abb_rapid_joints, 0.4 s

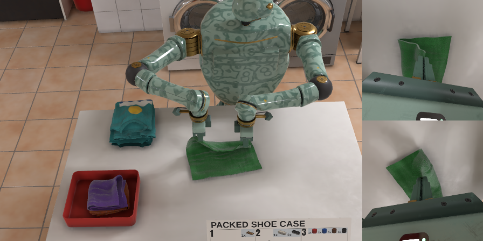R joints 113 42 -94 102 -116 113 114, 512 -195 120, -7 1 -100, -100 2 7, 3. L joints 102 8 -88 86 125 -112 22, 510 -19 76, -1 0 -100, 100 -4 -1, 3. Torso joints 208. Base. Camera 1751 -129 1455, -70 -8 -71, -3 100 -8
T_ROB_R: MoveAbsJ [113.3,42.3,-94.1,102.3,-116.2,112.7,114.0], vmax, fine, tool0;
T_ROB_R: g_MoveTo 2.5;
T_ROB_L: MoveAbsJ [102.3,8.1,-87.6,85.9,124.9,-112.1,22.3], vmax, fine, tool0;
T_ROB_L: g_MoveTo 2.6;
Set_torso [208.0];
Set_base [0.0,0.0,0.0];

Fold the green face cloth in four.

T_ROB_R: MoveAbsJ [114.1,43.1,-94.6,103.2,-116.2,112.8,110.7], vmax, fine, tool0;
T_ROB_R: g_MoveTo 0.0;
T_ROB_L: MoveAbsJ [105.8,10.2,-88.4,91.0,128.1,-111.6,29.3], vmax, fine, tool0;
T_ROB_L: g_MoveTo 0.0;
Set_base [0.0,0.1,0.0];
